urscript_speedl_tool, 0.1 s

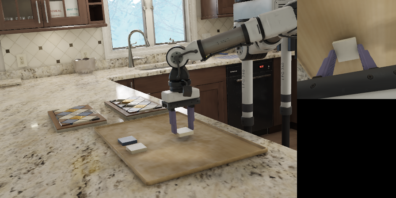R 82 306 959, 0 100 0, -93 0 -38, 49. Base. Camera 348, -2 21 98, 100 9 0

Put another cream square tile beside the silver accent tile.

speedl(in_tool([-0.161, 0.015, -0.055, -0.01, 0.00, 0.33]), a=5)
rq_move(155)
set_base([0.000, 0.000, 0.00])
